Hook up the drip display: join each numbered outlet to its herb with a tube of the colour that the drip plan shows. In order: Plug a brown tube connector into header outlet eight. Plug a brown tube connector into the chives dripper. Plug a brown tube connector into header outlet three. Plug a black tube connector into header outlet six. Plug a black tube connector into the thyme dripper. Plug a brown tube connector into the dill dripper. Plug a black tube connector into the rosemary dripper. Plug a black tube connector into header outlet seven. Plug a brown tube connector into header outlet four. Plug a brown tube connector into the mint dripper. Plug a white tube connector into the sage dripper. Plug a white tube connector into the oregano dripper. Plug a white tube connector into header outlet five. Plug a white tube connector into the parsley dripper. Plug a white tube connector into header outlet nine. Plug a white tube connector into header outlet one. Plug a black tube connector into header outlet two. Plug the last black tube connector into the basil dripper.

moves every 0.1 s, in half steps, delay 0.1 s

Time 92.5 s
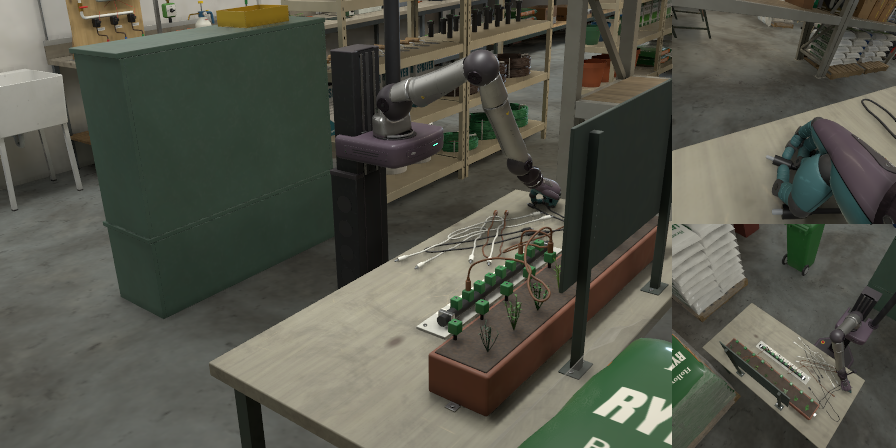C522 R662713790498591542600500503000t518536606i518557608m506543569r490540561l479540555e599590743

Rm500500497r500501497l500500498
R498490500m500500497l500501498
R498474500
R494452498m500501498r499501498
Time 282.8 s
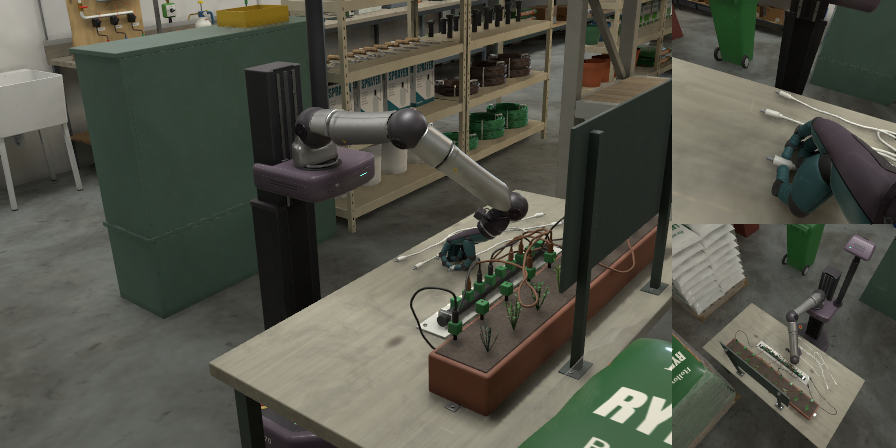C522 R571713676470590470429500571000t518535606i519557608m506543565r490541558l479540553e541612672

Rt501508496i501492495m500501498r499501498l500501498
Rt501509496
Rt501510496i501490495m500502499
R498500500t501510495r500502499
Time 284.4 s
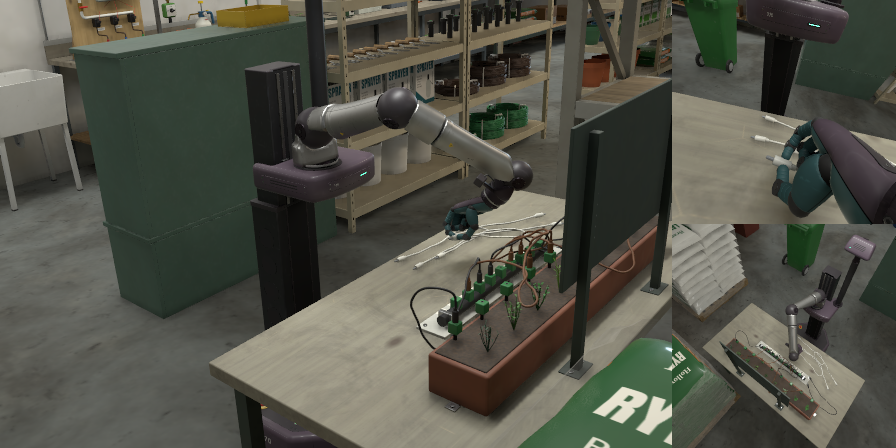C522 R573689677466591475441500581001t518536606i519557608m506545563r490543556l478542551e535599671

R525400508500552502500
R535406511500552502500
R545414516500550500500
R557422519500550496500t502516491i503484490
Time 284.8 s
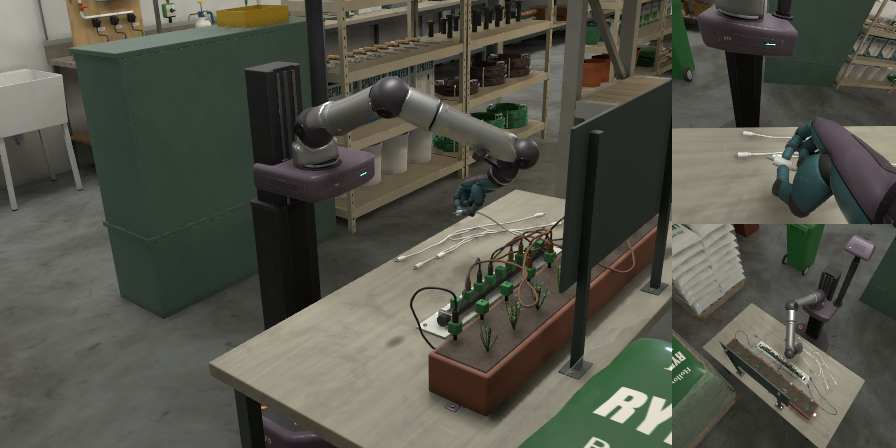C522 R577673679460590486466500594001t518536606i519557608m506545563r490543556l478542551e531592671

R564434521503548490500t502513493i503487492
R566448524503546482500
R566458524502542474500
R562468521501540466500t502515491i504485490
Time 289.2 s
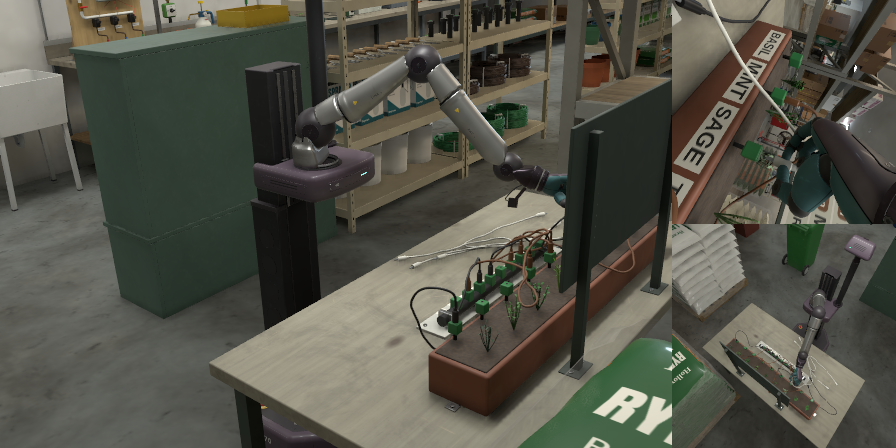C522 R655671662544541420588500548001t518535606i519557608m506545563r490543556l478542551e555581716

hold
R498504500495502492500
R498508498489504485500
R498512500489504485500
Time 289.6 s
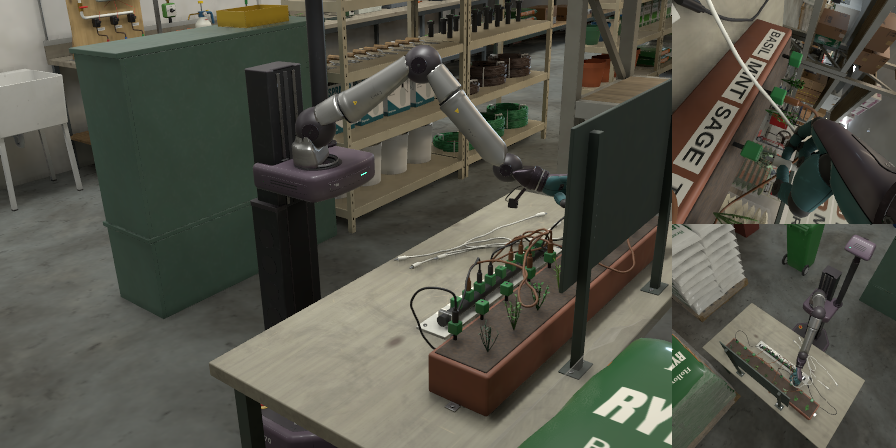C522 R655671662544539419588499548001t518535606i519557608m506545563r490543556l478542551e555581716

R498508500
R498508500e506514495
R498508500e503510490
R498508498e503510490
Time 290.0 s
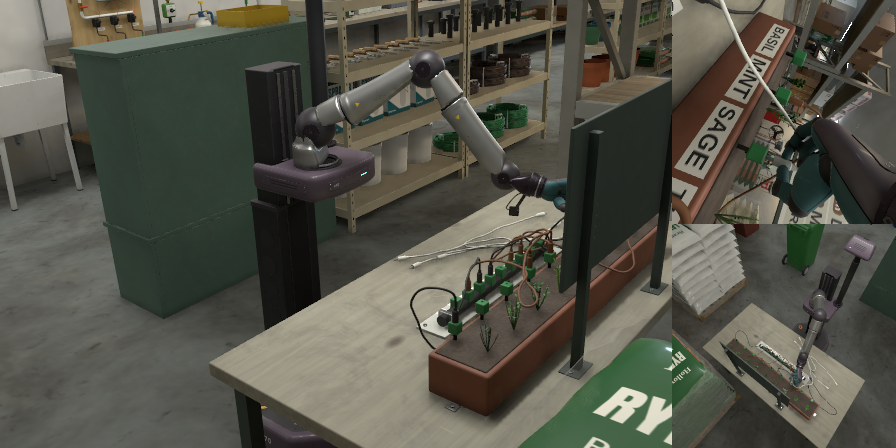C522 R655673662545534417588497547001t518535606i519557608m506545563r490543556l478542551e558585718

R496508498e504510496
R496508500
Rt502512494i502488493
Rt502514492i502487491
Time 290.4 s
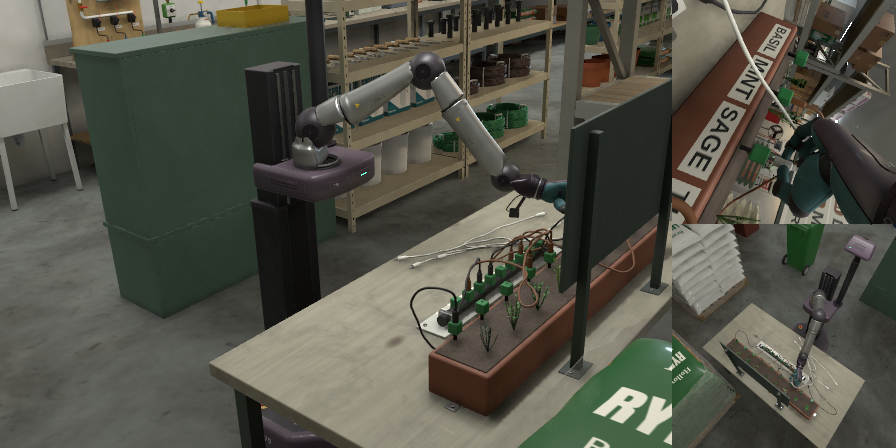C522 R655674662545533417588496547001t517535606i519557608m506545563r490543556l478542551e558586717

Rt503516491i503485490
Rt503517490i503484489
Rt503518489i503483488
hold
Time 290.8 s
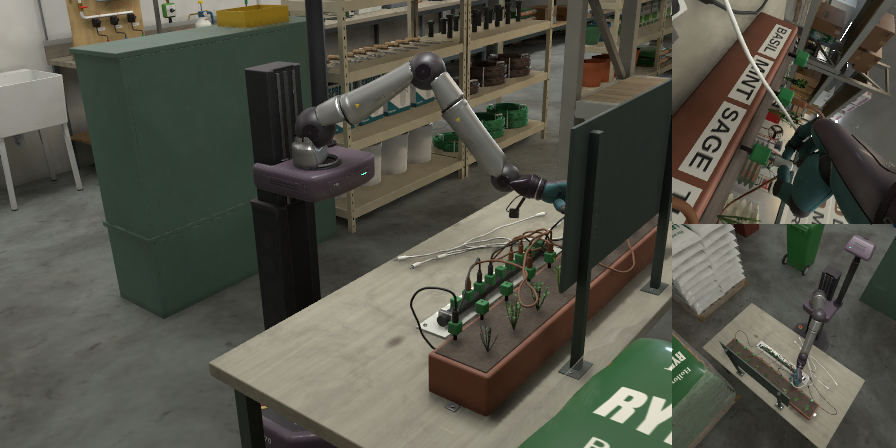C522 R655674662545533417588496547001t517536606i519557608m506545563r490543556l478542551e558586717

R496506498
R496512498
R496518498
R494522498502500498500
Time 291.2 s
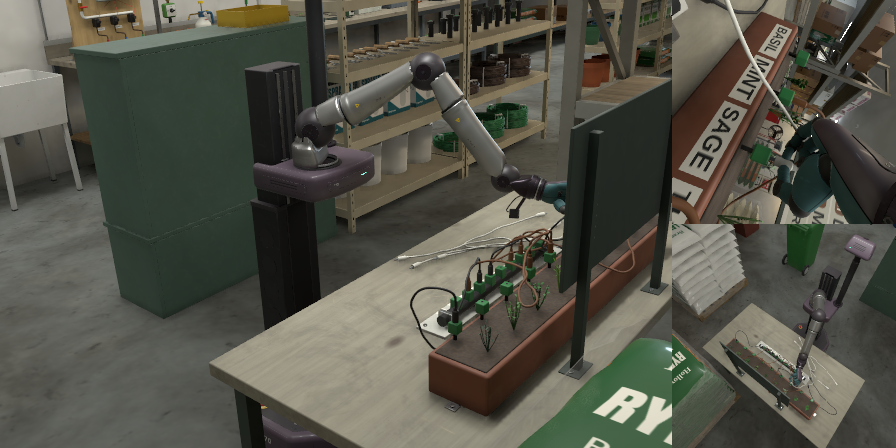C522 R655674662545533417588496547001t517536606i519557608m506545563r490543556l478542551e558586716

R494522500
hold
R494520501
hold
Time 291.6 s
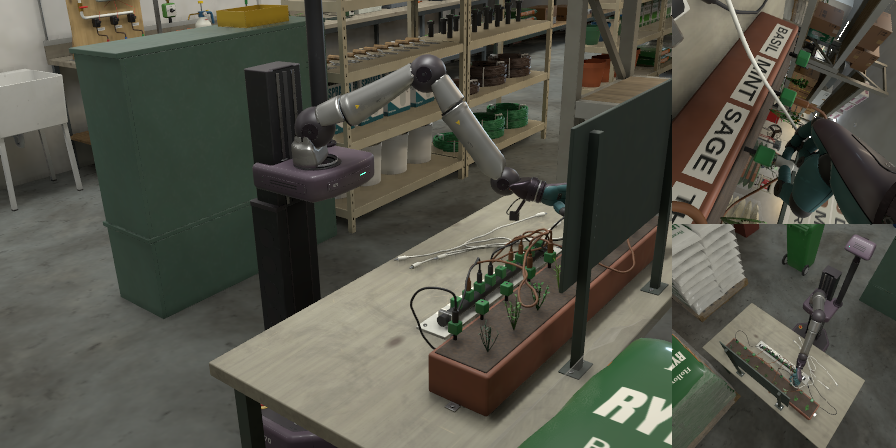C522 R655675662546533417588494547000t516536606i519557608m506545563r490543556l478542551e559587716

R494518503
R494512503500500500500
hold
hold
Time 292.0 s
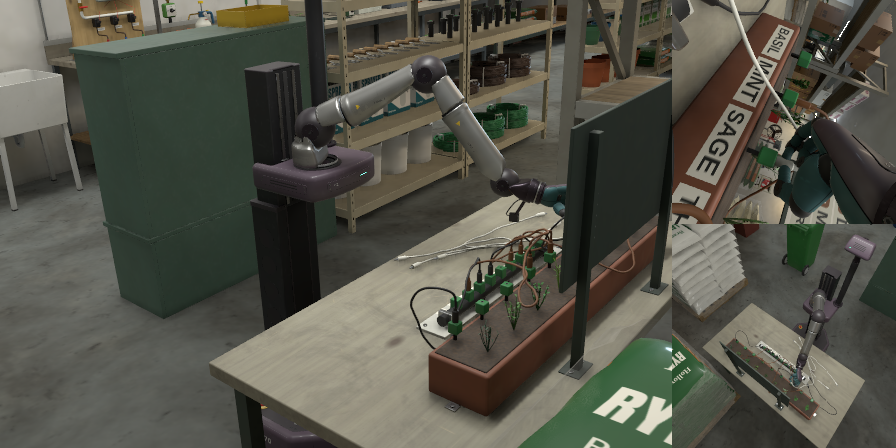C522 R655676662546533417588494546000t516536606i519557608m506545563r490543556l478542551e559588716

hold
R494506503
R494502503t504513493i503487492
Rt501505498i501495498
Rt500499500i500501500
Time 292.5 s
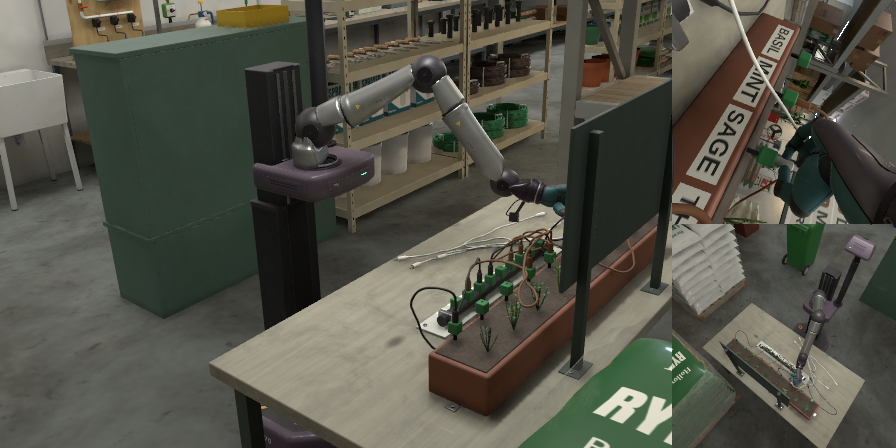C522 R655676662545533417588494546001t516536606i518557608m506545563r490543556l478542551e559588716

Rt500496501i500503500
Rt500494501i500505499
R496498500t501493502i499506500m500499505r500498504l500499504
Rt501498500i499504500m500498507l500499503
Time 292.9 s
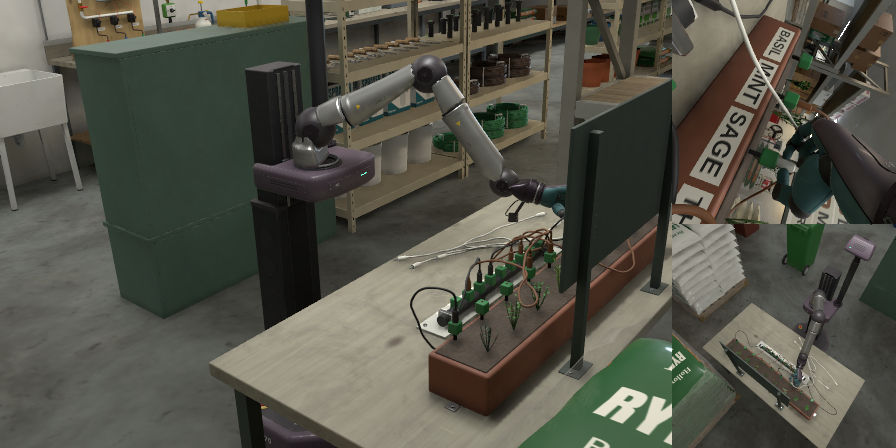C522 R654677662545534417588495546009t516530607i518562608m506545564r490543556l478541552e559588716

Rm500498507r500498507l501498506
R496496502t501501499m500500506l500499503
R493496509m500500505l500500503
R486494519r500500502l500500502
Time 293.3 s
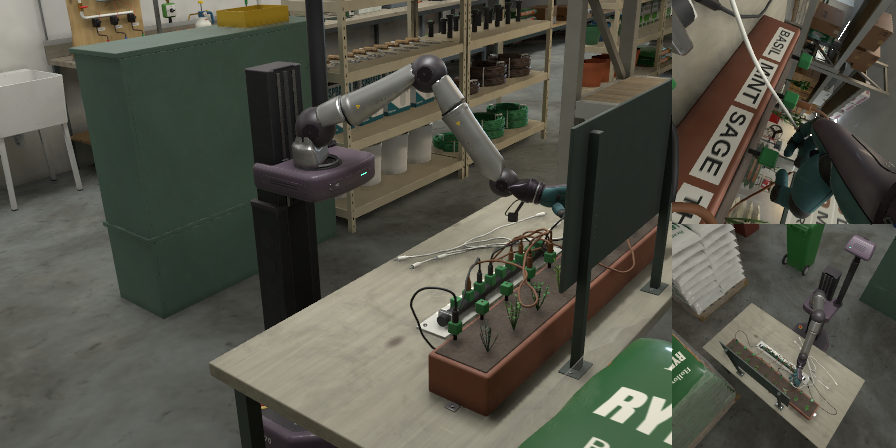C522 R654677662545533417588495546009t517530607i518564608m506543571r490541563l478540557e559587716

R479492532r500500502
R472486544r500500502
R470466550l501500501
R472442550r500499501
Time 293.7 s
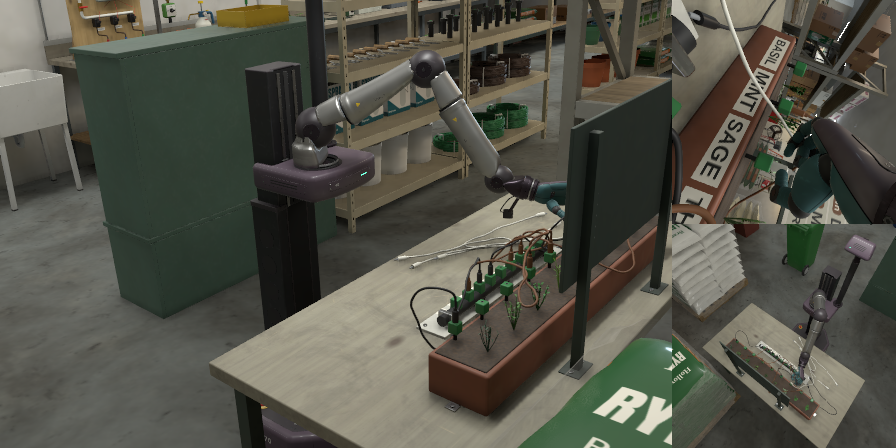C522 R651675668546533418588495547009t517530607i518564608m506543574r490541565l478540558e558585719

R474424542
R479420534
R484442521502500500500
R491466511
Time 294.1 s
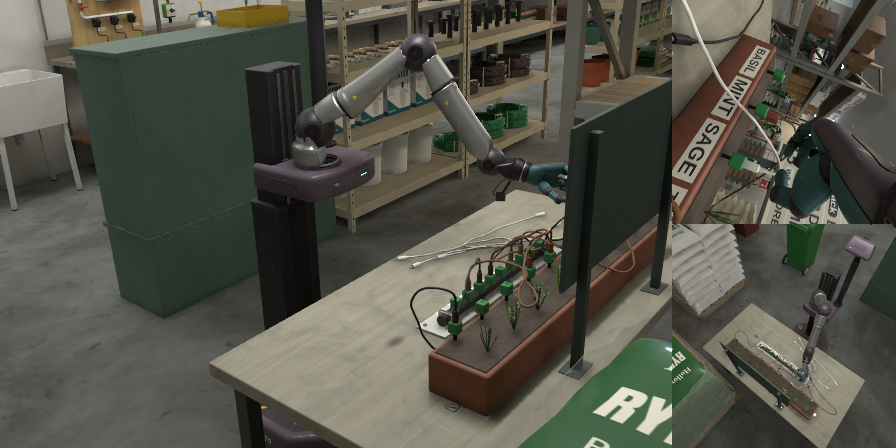C522 R648664675546533417588495547009t517530607i517564608m506543574r490540566l479540559e553575725

hold
hold
hold
R480498522i500499500
R462498545t500503499i500497499m500500499
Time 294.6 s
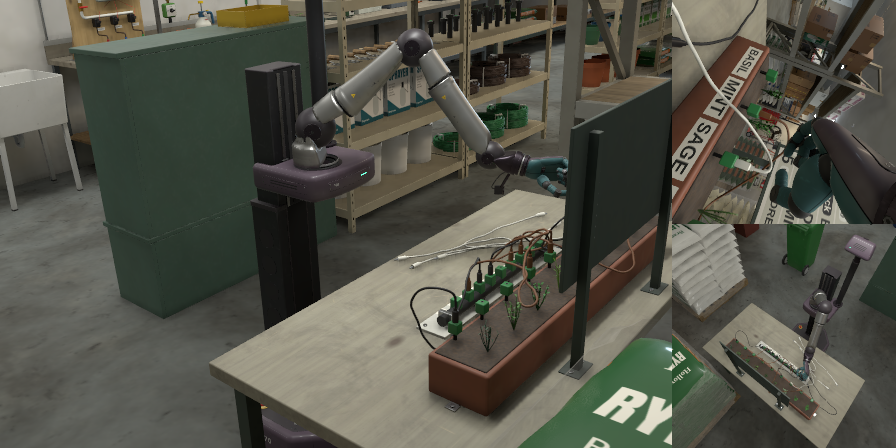C522 R647662676546534418588495547009t517530607i517564608m506543574r490540566l479540559e551572726

R444498568508500505500t500501500i500499500m500500501
R437496577517500511500t500503499i500497499m499500500
R442498567528500520500t500499500i500499500m500500501
R453498554536502525500t500500501
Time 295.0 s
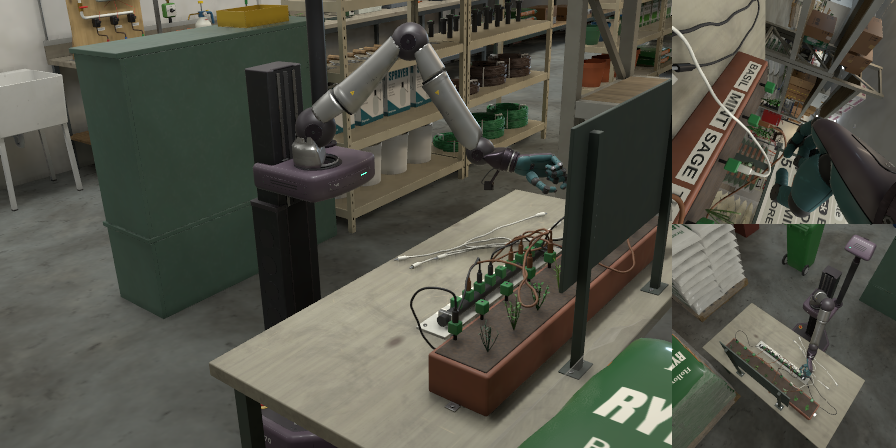C522 R641662685545538419588495547006t517532606i518563608m506543574r490540566l479540559e547567730

R465498539540504527500t500499500
R473498536542508528500
R477498532542510528500
R481500535540514527500
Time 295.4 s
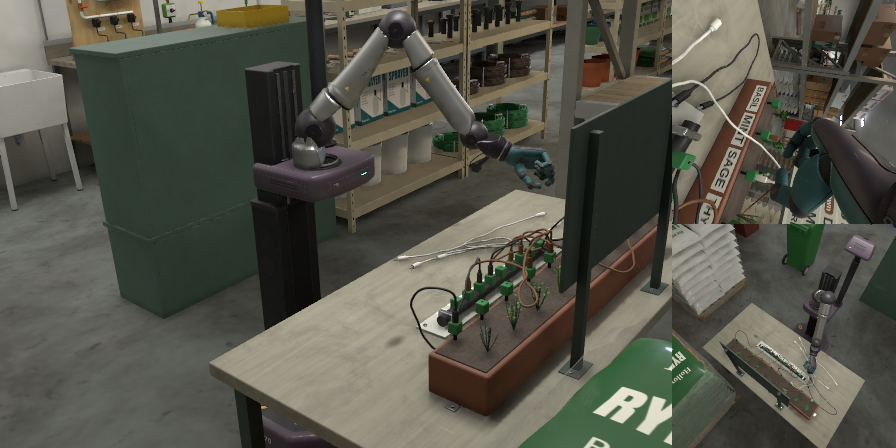C522 R634663693537560428590498544006t517531606i518562608m506543574r490540566l479540559e540559730

R481500533540518527500
R483502535538520527500
R487502533538522525500
R489504535536524525500
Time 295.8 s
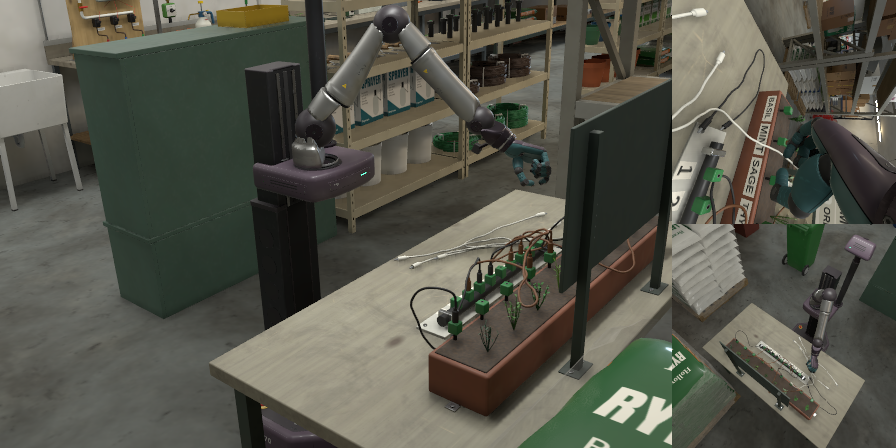C522 R631664699520579442593503536006t517531606i518562608m506543574r490540566l479540559e537556733

R491504535536528523500
R491504535536528523500
R493504536536530521500
R495506534534530521500
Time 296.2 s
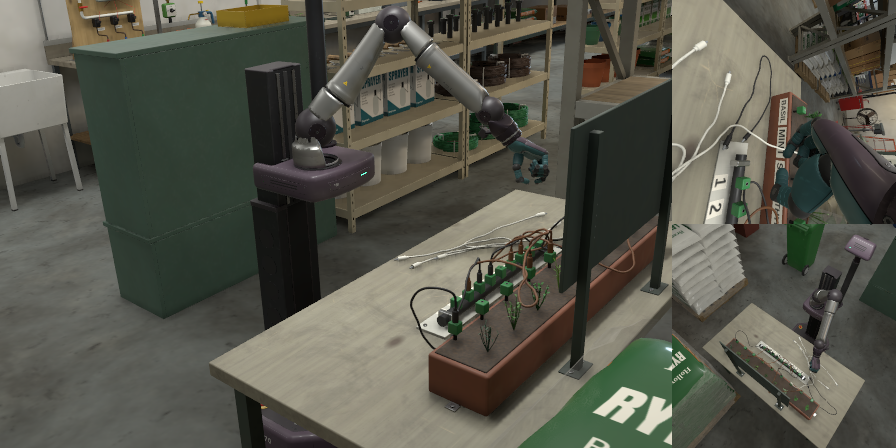C522 R629665705502591458597509523006t517531606i518562608m506543574r490540566l479540559e539558743

R499508534535532519500
R499510536535532519500
R501510536535532517500
R503510536535534515500e525528510
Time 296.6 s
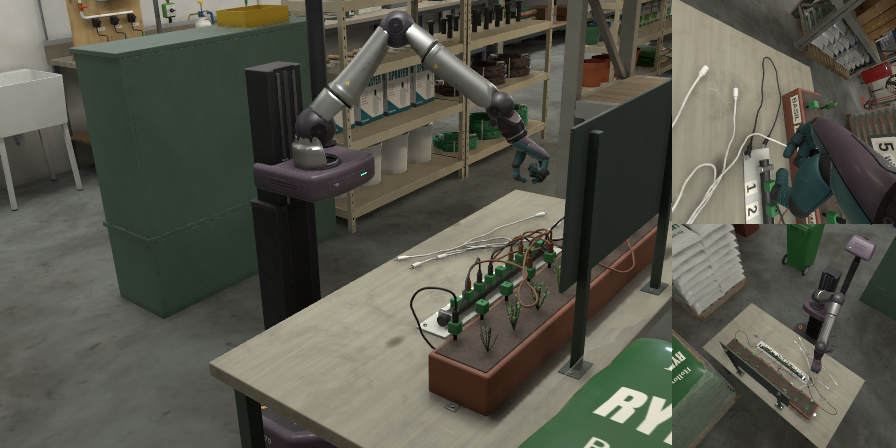C522 R628667712486596478598517509006t517531606i518562608m506543574r490540566l479540559e542562747

R507512537535536511500e525526508
R507514539533536511500
R509514537533536509500
R509514537534538507500
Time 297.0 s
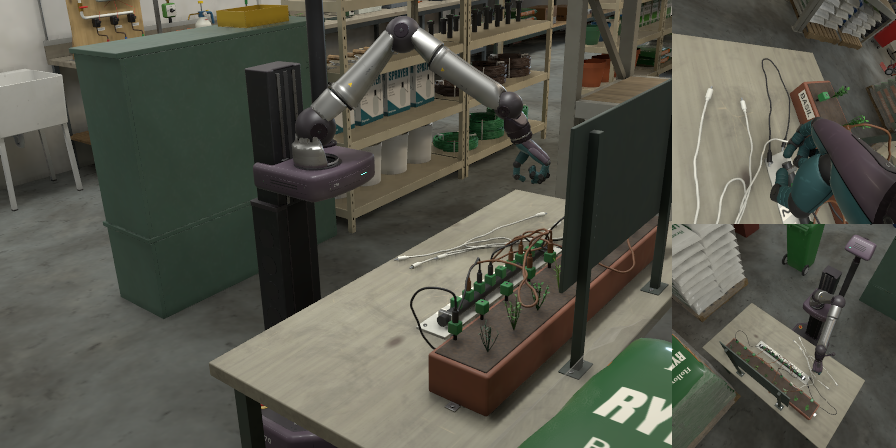C522 R629669719476597501597524494006t517531606i518562608m506543574r490540566l479540559e546566748

R511514537532538503500
R511514539532540501500
R511514539530540496500
R511514539529542494500
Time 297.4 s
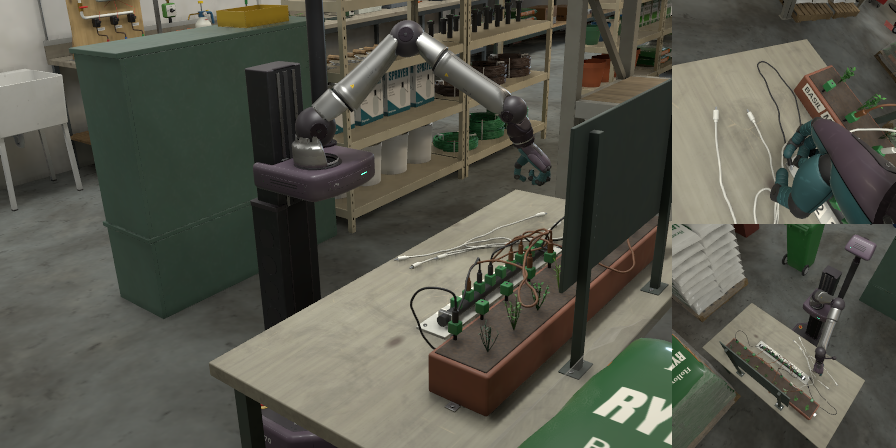C522 R631672726476594524593529478006t517531606i518562608m506543574r490540566l479540559e548569748

R511516539527542492500
R511516541525542490500
R512516543523542488500
R512516547517544485500e494502528
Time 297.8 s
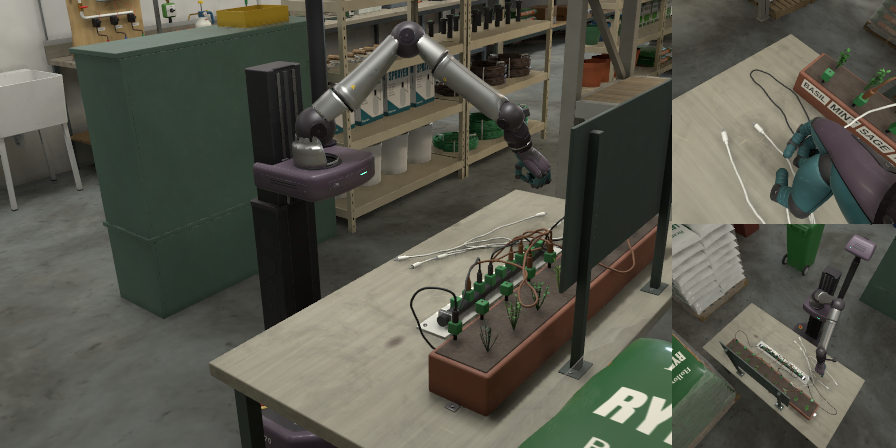C522 R634674733487590542587530461006t517531606i518562608m506543574r490540566l479540559e549569748

R514518551507546485500
R515522557497546488500
R515522559487546489500
R517524560481546488500
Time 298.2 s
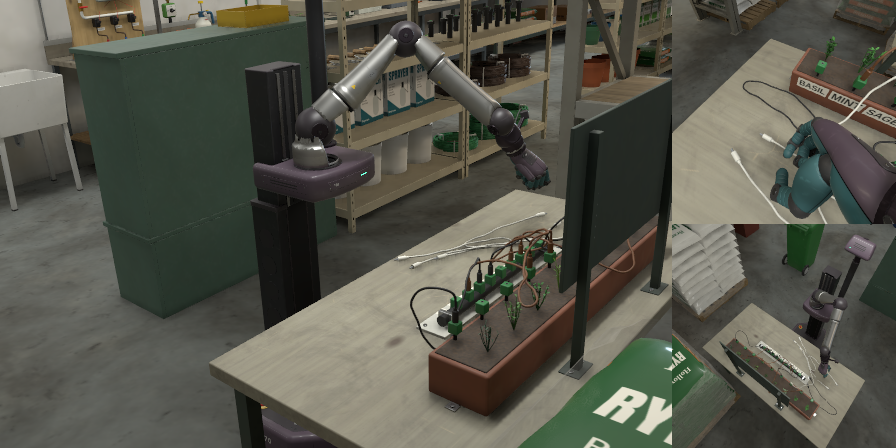C522 R638678742508587548575526440006t517531606i518562608m506543574r490540566l479540559e547571760

R515526559479546488500
R513528557479544486500
R512534553479544484500
R510540551479544482500
